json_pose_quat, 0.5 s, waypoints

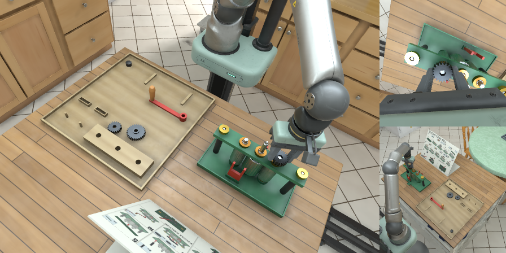R 490 407 158, 0 0 -100, 46 -89 0, 39. Base. Camera 924 331 718, -54 -25 -81, -54 84 10
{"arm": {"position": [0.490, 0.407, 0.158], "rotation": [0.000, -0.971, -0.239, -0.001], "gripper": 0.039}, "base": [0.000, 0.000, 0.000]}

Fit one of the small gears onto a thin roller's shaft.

{"arm": {"position": [0.490, 0.407, 0.151], "gripper": 0.029}}
